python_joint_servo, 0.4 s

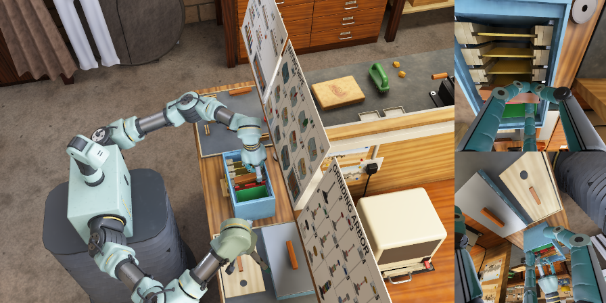R joints 129 56 -98 84 -100 122 54, 484 -322 229, 13 34 -93, -50 84 23, 101, tips 0 -109 130, 29 16 146, -29 17 147. L joints 109 4 -86 58 -121 122 46, 586 -7 135, 8 -7 -99, 84 55 3, 16, tips 0 8 146, 7 -4 147, -27 -17 147. Torso joints 234. Base. Camera 414 -936 1527, 5 60 -80, 98 -16 -7
right.servo_j([2.245, 0.972, -1.705, 1.458, -1.738, 2.134, 0.943])
right.gripper.move(0.101)
right.move_thumb(0.000, -0.109, 0.130)
right.move_index(0.029, 0.016, 0.146)
right.move_middle(-0.029, 0.017, 0.147)
left.servo_j([1.896, 0.077, -1.500, 1.005, -2.106, 2.131, 0.805])
left.gripper.move(0.016)
left.move_thumb(0.000, 0.008, 0.146)
left.move_index(0.007, -0.004, 0.147)
left.move_middle(-0.027, -0.017, 0.147)
torso.move(0.234)
base.move(0.000, 0.000, 0.000)

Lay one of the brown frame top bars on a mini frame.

right.gripper.move(0.102)
right.move_thumb(0.000, -0.110, 0.131)
right.move_index(0.029, 0.017, 0.146)
right.move_middle(-0.028, 0.016, 0.147)
left.servo_j([1.892, 0.088, -1.498, 1.028, -2.108, 2.131, 0.825])
left.gripper.move(0.001)
left.move_thumb(0.000, 0.002, 0.144)
left.move_index(0.001, -0.003, 0.144)
left.move_middle(-0.015, -0.009, 0.144)
